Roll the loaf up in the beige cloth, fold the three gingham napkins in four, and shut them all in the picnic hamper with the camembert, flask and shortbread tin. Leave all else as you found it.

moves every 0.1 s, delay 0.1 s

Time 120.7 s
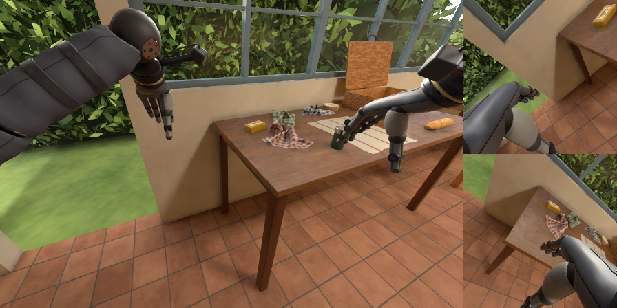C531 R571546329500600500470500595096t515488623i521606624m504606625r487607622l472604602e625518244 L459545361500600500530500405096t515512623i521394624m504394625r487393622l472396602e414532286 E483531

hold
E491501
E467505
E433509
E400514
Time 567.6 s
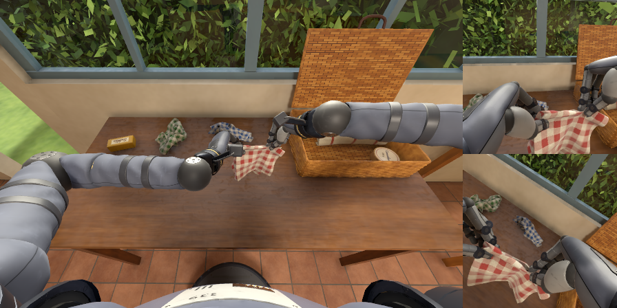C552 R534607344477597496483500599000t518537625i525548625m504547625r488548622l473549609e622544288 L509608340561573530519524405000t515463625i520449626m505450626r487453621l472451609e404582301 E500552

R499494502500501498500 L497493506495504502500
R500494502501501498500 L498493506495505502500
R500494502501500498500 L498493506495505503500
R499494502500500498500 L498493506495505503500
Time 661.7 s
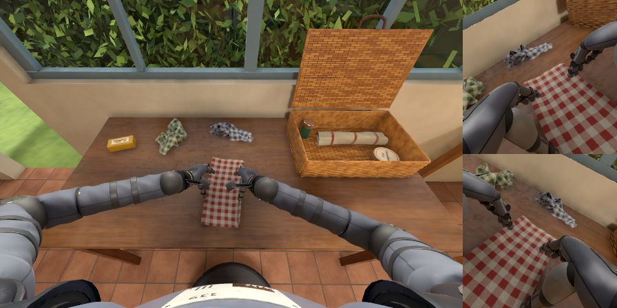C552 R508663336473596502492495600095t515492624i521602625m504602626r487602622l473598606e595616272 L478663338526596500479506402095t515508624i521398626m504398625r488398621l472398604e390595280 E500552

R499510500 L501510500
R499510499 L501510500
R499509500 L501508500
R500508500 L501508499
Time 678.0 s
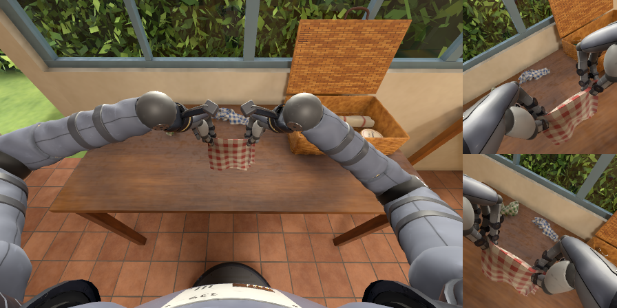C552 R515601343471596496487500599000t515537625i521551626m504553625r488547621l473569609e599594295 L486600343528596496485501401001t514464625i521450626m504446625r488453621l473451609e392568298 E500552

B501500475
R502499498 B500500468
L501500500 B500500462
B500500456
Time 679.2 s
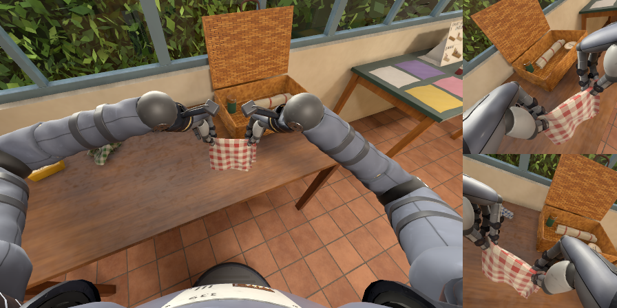C552 R515601342471596496487500599000t514537625i521551626m504553625r488547621l473569609e599594294 L487601342528596496485500401001t515464625i521450626m504446625r488453621l473451609e392568297 E500552

B500500418
B500500416
B500500415
B500500414
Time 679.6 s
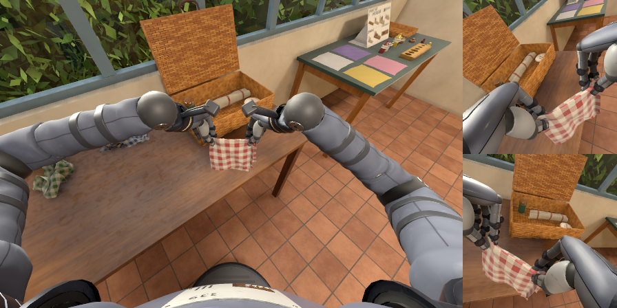C552 R515601342471596496487500599000t514537624i521551626m504553625r488547621l473569609e599594294 L487601342528596496485500401001t515464625i521450626m504446625r488453621l473451609e392568297 E500552

B500500414
B500500415
B500500416
B500500418
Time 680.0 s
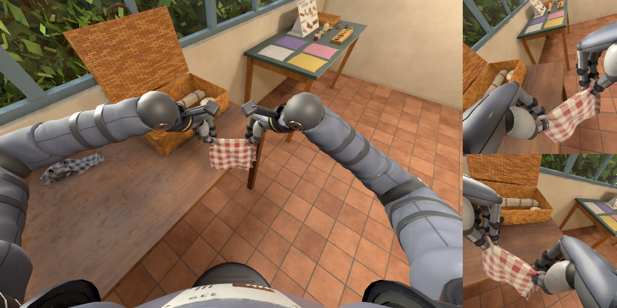C552 R515601342471596496487500599000t514537624i521551626m504553625r488547621l473569609e599594294 L487601342528596496485500401001t515464625i521450626m504446625r488453621l473451609e392568297 E500552

B500500420
B500500423
B500500426
B500500430
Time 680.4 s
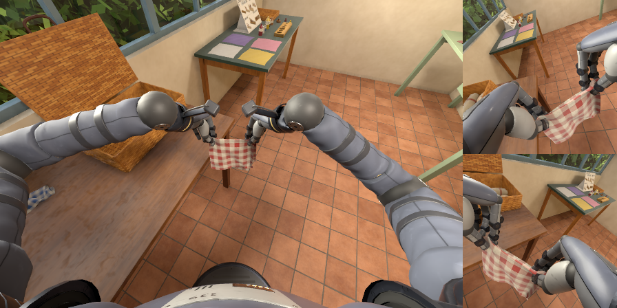C552 R515601342471596496487500599000t514537624i521551626m504553625r488547621l473569609e599594294 L487601342528596496485500401001t515464625i521450626m504446625r488453621l473451609e392568297 E500552

B500500435
B500500440
B500500445
B500500450
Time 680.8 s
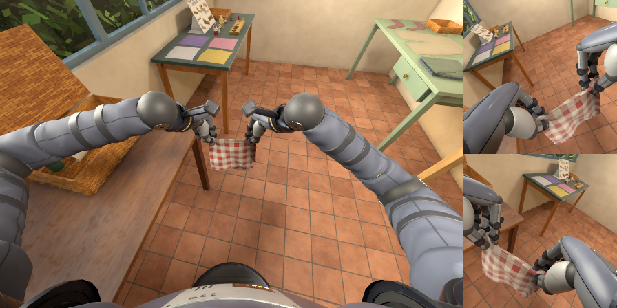C552 R515601342471596496487500599000t514538624i521551626m504553625r488547621l473569609e599594294 L487601342528596496485500401001t515464625i521450626m504446625r488453621l473451609e392568297 E500552

B500500455
R499500500 B500500462
B500500468
L498499500 B500500475
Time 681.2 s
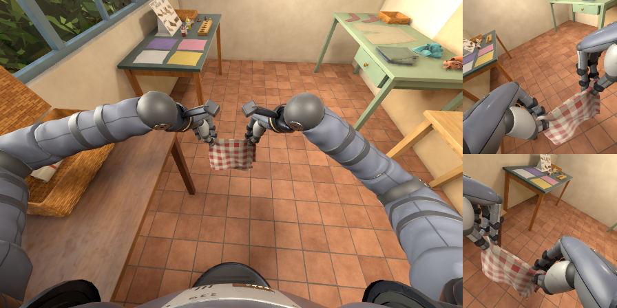C552 R515601342471596496487500599000t514538624i521551626m504553625r488547621l473569609e599594294 L487601342528596496485500401001t515464625i521450626m504446625r488453621l473451609e392568297 E500552

B500500482
R498500500 L498500499 B500500489
B501500495
L499500500 B510500499
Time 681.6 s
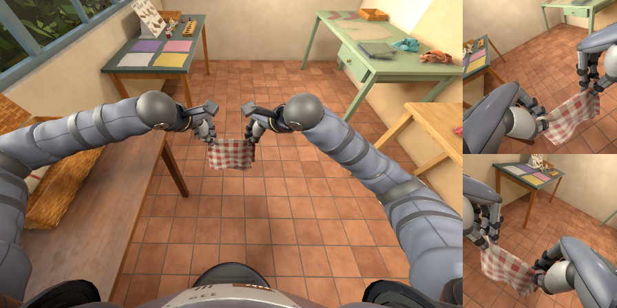C552 R515601343471596496487500599000t514538624i521551626m504553625r488547621l473569609e599594294 L486601342528596496485500401001t515464625i521450626m504446625r488453621l473451609e392568297 E500552

R500500500 B524500501
B537500501
B541500501
B535500501
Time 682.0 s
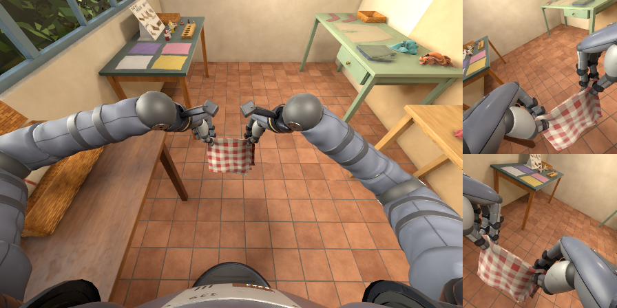C552 R515601343471596497487499599000t514538624i521551626m504553625r488547621l473569609e599594296 L486600343528596497485501401001t515464625i521450626m504446625r488453621l473451609e392568299 E500552

B521500501
B507500502
B502500507
B504500514
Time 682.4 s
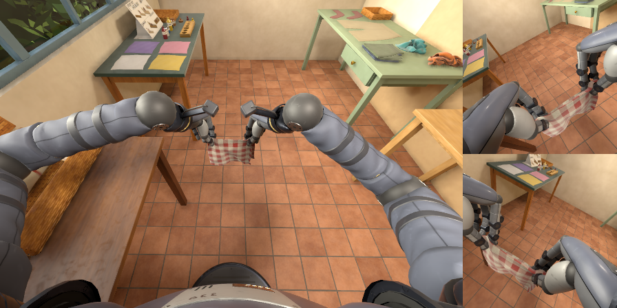C553 R515602341471596495487501599000t514538624i521551626m504553625r488547621l473569609e599594290 L486602341528596495485499401001t515464625i521450626m504446625r488453621l473451609e392567292 E500552

R500498497 B506500523
R499503507 B509500530
L499505509 B512500537
R499501503 B514500543
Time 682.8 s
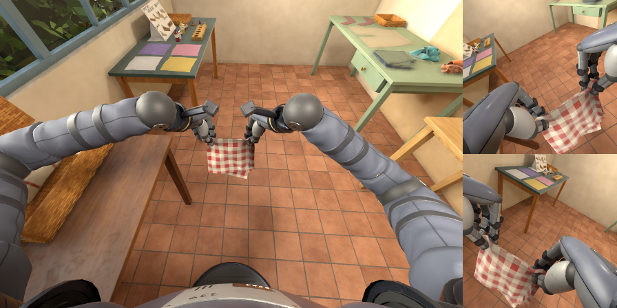C552 R514601343471596496487500599000t514538624i521551626m504553625r488546621l473569609e599594295 L486600343528596496485501401001t515464625i521450626m504446625r488453621l473451609e392568298 E500552

R499498497500499500500 L498498496 B516501550
B517501556
B519501561
L499501503500499500500 B521501565
